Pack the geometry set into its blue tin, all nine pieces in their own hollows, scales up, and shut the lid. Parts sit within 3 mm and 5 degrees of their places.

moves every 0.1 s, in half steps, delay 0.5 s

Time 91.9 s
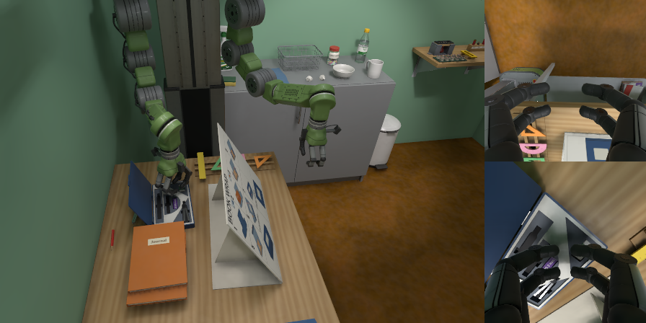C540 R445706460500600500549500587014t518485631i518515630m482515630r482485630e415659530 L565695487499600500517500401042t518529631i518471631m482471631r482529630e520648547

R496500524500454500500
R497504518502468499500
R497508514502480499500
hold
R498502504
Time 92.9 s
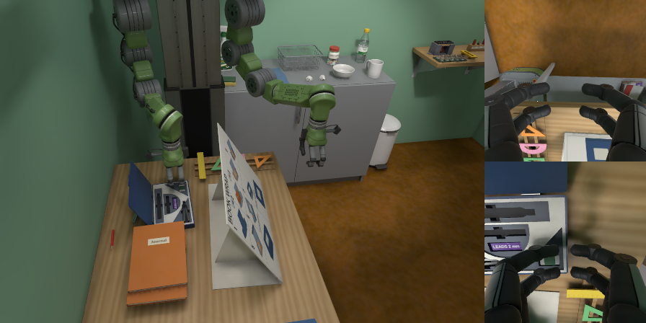C540 R444707471500600500477500597014t518485631i518515630m482515630r482485630e411658539 L565695486499600500517500401042t518529631i518471631m482471631r482529630e520648547

R499520503
R499518503
R498508501
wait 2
Rt500503500i500497500m500497500r500502500
Rt500505500i500495500m500495500r500505500
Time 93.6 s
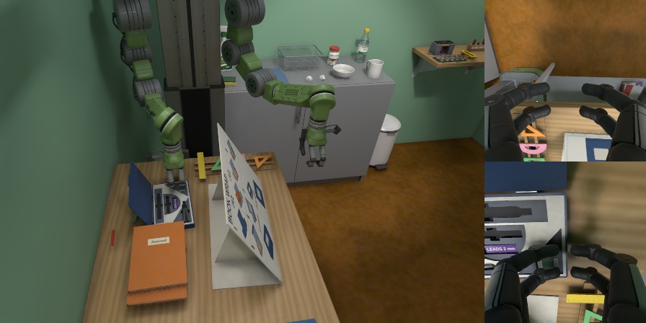C540 R444711471500600500477500597014t518485631i518515630m482515630r482485630e411658540 L565695487500600500517500401042t518529631i518471631m482471631r482529630e520648547

Rm500495500
Rt500504500i500495500m500495500r500505500
Rt500503500i500495500m500495500r500505500
Rt500504500i500495500m500495500r500505500
Rt500500499i500498499m500498499r500502499
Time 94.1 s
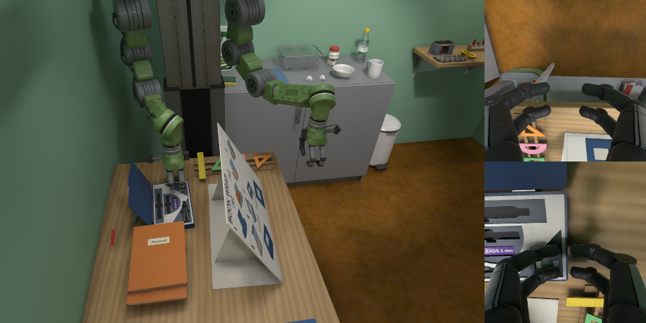C540 R444712471500600500477500597010t518487631i518513631m482513631r482487630e411658540 L565695487499600500517500401042t518529631i518471631m482471631r482529630e520648547

Rt500502497i500495496m500494496r500506496
R498502504i500494496
R496502505t500503498i500494496m500494496r500507496
R494500509t500504498m500493496r500508495
R492500517t500505497i500493495m500493495r500509494
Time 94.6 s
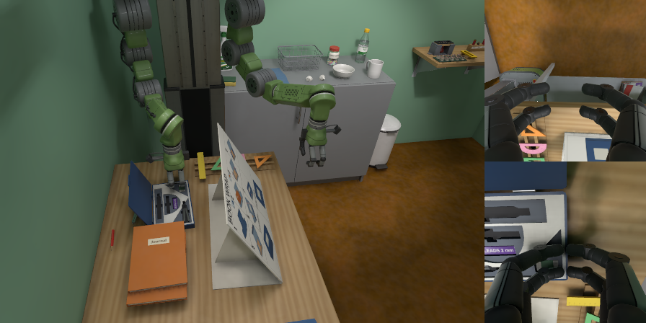C540 R444711471500600500477500597002t519491632i518509632m482509632r482491632e411658540 L565695487499600500517500401042t518529631i518471631m482471631r482529630e520648547

R489500524i500492495m500492495r500510494
R487500528i500491495m500491494
R485500531t500506496i500491494m500490493r500511493
R482500538
R479500545t500507496i500489493m500488493r500513492
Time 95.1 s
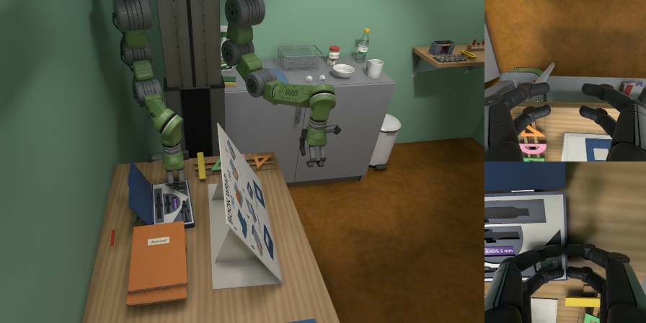C540 R443711472500600500477500597002t518490630i518508631m482509631r482490631e410659542 L565695486499600500517500401042t518529631i518471631m482471631r482529630e520648547

R476500548
R478500550t500508495i500488492m500487492r500514491
R478500547t500509495i500487492m500486491r500515490
R479500542
R482500535
